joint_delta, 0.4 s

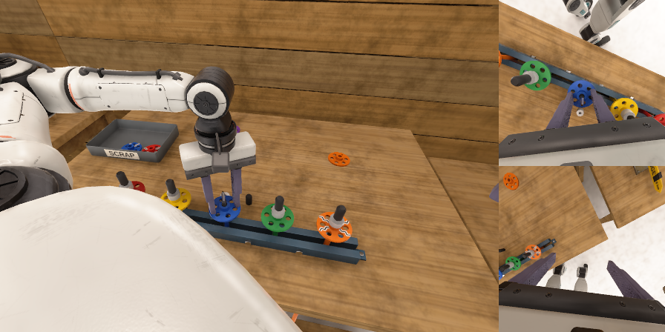R joints 117 15 -98 71 -65 98 -124, 503 -70 293, 0 0 -100, 0 -100 0, 128. L joints 80 89 -79 136 90 -91 116, 297 345 109, 0 0 -100, -93 37 0, 44. Torso joints 339. Base. Head 49 42. Camera 125 63 515, 49 56 -67, 75 -66 0

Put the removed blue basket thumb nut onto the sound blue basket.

R500499500499500500500500 L524502536460540456575500 B500500500
